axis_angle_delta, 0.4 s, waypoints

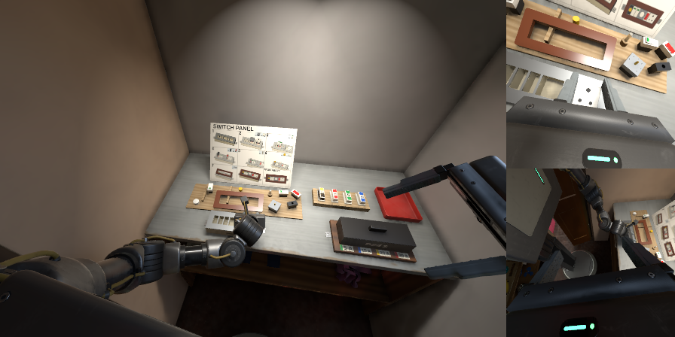R 333 -157 531, -18 76 -62, 95 29 8, 110. L 562 157 73, 69 16 -71, 24 -97 0, 44. Base. Camera 129 22 793, 68 20 -70, 28 -96 0

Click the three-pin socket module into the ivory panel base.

right position: 0.0 0.0 0.0
left position: 0.0 0.0 -0.3; rotation: -0.96 -0.24 0.15 0.1; gripper: 5.8
